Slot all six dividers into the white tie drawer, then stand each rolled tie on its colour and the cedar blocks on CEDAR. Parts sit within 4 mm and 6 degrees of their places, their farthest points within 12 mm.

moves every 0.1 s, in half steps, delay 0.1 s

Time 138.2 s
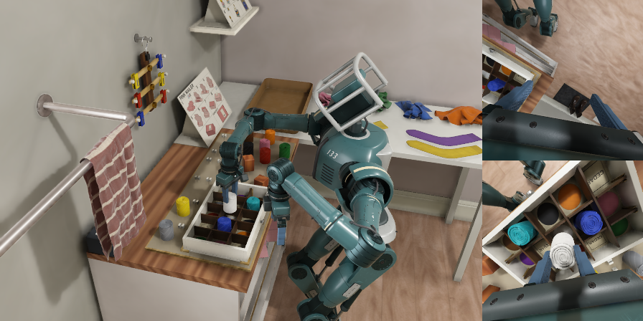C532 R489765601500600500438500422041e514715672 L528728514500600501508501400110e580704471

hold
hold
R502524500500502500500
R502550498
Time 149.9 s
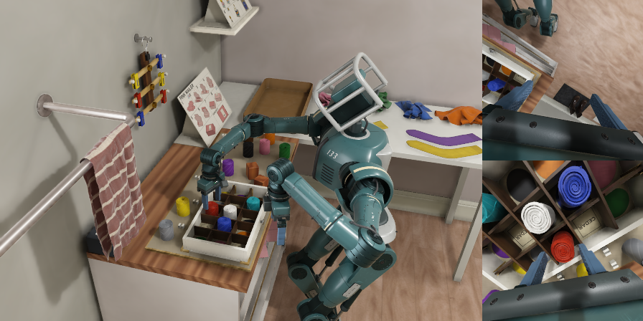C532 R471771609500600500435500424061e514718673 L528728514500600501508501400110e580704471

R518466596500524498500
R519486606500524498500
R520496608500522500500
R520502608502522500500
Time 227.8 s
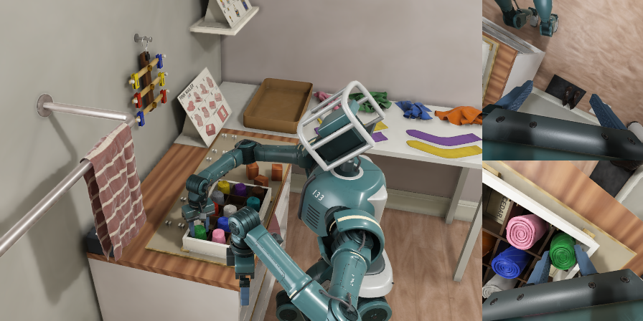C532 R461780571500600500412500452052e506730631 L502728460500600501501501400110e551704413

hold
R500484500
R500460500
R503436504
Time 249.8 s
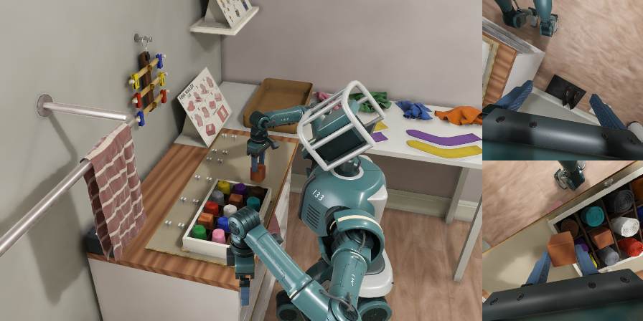C532 R516752634501600501449501414047e574713677 L502727460500600501501501400110e551704413

R469490388498490502500
R471496387498490500500
R472500389498490500500e366522457
R470504390500490500500e370510445
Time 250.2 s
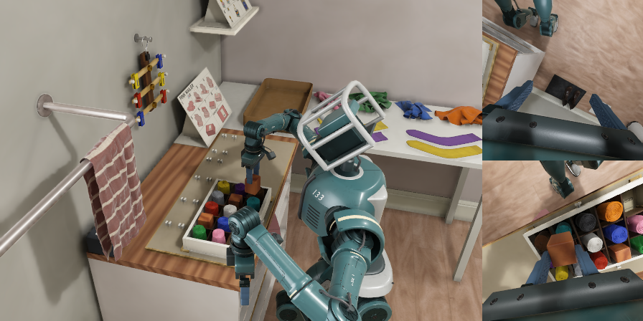C532 R510751610500600500455500411047e545719671 L502728460500600500501500400110e551704413

R469506388498490500500e380496435
R471510387498490500500e394482430
R472514389498490500500e403478424
R470518390498490500500
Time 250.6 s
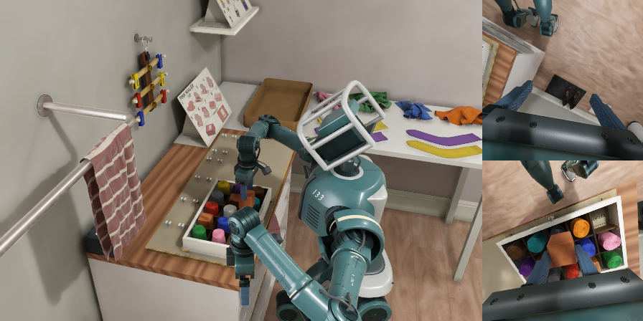C532 R503753586500600500462500408047e522716656 L502727460500600500501500400110e551704413

R470524392498490500500
R470528392498488500500
R477534409498488500500
R484536436498490500500
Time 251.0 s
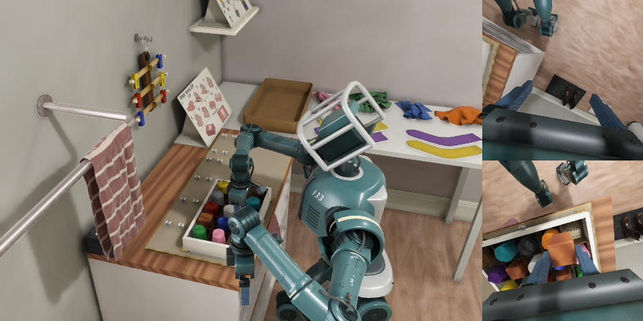C532 R498759564501600500469501405047e507718637 L502728460500600501501501400110e551704413

R490530465498494502500
hold
R500504498500498500500
R500500500
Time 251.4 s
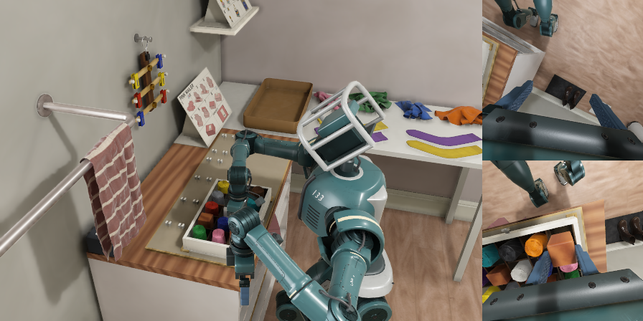C532 R496763560500600500472500404047e505720633 L502727460500600501501501400110e551704413

hold
hold
R500524500
R500550500
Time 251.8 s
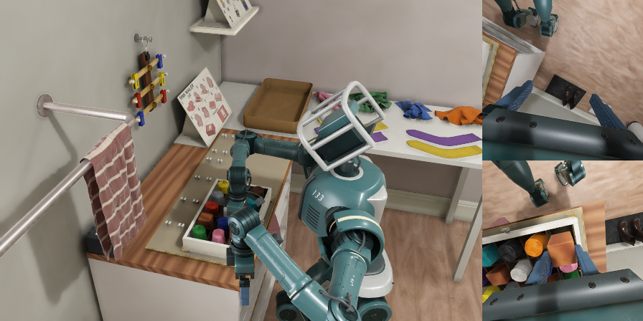C532 R496765560500600500472500404047e505721633 L502727460500600501501501400110e551704413

R500562502
R500556500498500500500
R502544500
R502530500
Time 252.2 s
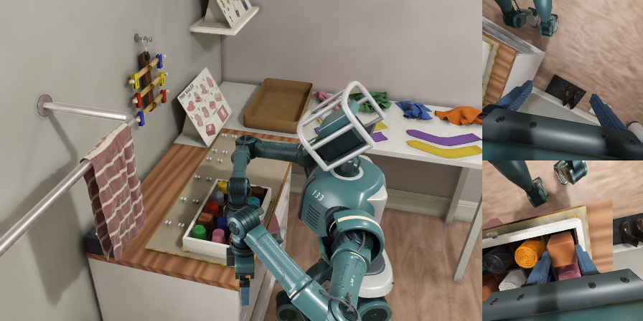C532 R496776560500600500472500404047e506726634 L502728460500600501501501400110e551704413

R500514500
hold
hold
R500500500500502500510
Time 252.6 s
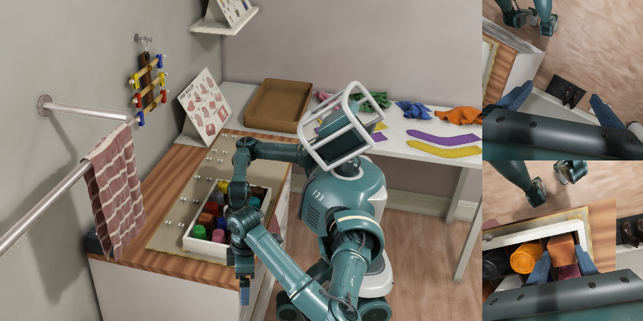C532 R496778560500600500472500404047e507728634 L502728460500600501501501400110e551704413

R500500500500502500506
R500500500500500500500
hold
R500486500
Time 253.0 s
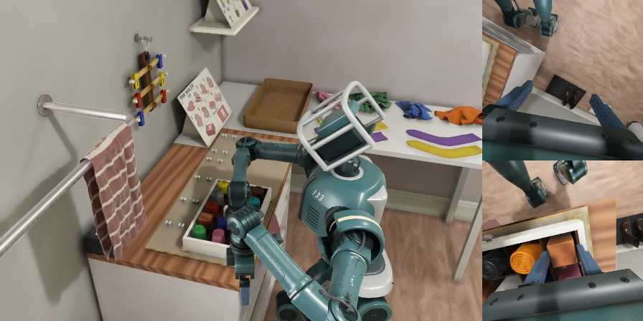C532 R496778560500600500472500404053e507728634 L502728460500600501501501400110e551704413

R500462500
R506432497
R515408495
R535404490e489440484
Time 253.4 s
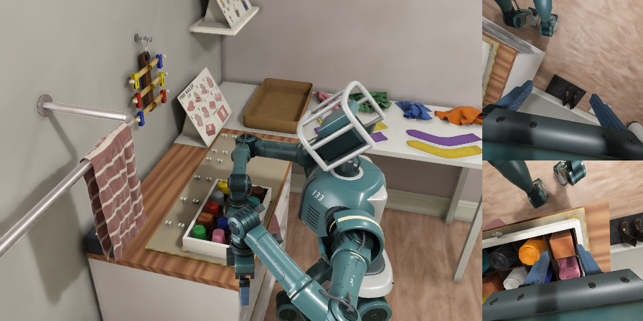C532 R498765559500600499472499404053e505722633 L502728460500600501501501400110e551704413

R558414483e490422481 Le500498500
R579432477e491428473
R595454472
R593474473
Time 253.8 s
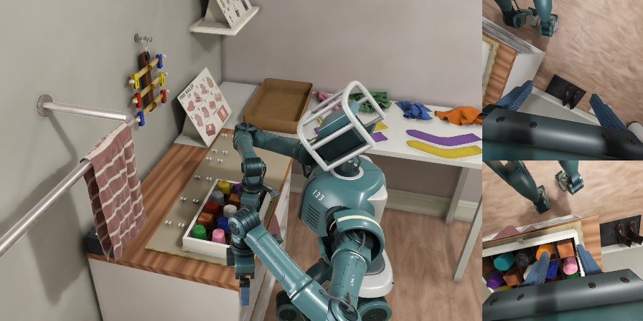C532 R513750554500600499472499404053e503709628 L502728460500600501501501400110e551704413

R579494477
R554504486
R525504493
hold
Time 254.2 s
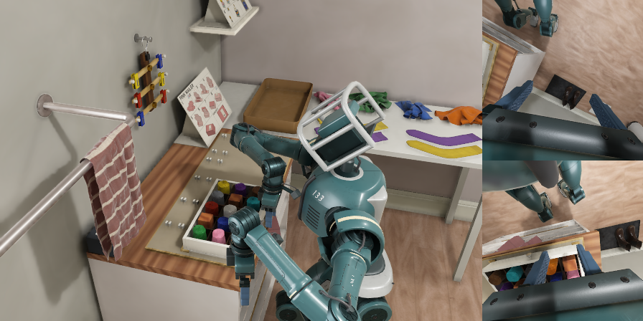C532 R525750551500600499472499404053e501706621 L502727460500600501501501400110e551704413

hold
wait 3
R498500498
hold
R500502500502500500500
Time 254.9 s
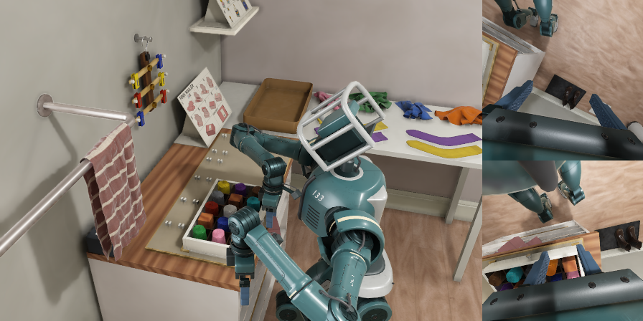C532 R525750551501600499472499404053e501707621 L502728460500600501501501400110e551704413

hold
R500500500
hold
hold
